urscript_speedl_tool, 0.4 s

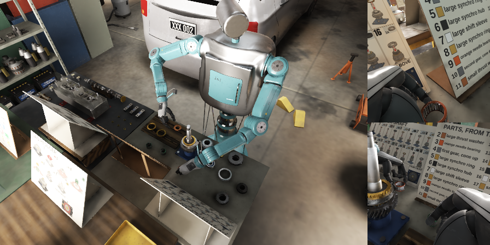R -117 974 891, 47 85 -25, -47 0 -88, 32, tips 15 14 124, 15 79 125, 6 44 74. L -56 1054 619, -32 87 38, 77 0 64, 20, tips 15 -22 124, 15 -70 125, 7 -44 64. Base. Camera 1105, -3 74 68, 100 4 0

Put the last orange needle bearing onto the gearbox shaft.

speedl(in_tool([0.000, 0.000, 0.000, 0.00, 0.00, 0.00]), a=5) # right
rq_move(170) # right
set_thumb([0.000, 0.000, 0.000]) # right
set_index([0.000, 0.000, 0.000]) # right
set_middle([0.000, 0.000, 0.000]) # right
speedl(in_tool([0.131, 0.064, -0.148, -0.03, 0.01, 0.06]), a=5) # left
rq_move(241) # left
set_thumb([0.000, 0.000, 0.000]) # left
set_index([0.000, 0.000, 0.000]) # left
set_middle([0.000, 0.000, 0.000]) # left
set_base([0.000, 0.000, 0.000])
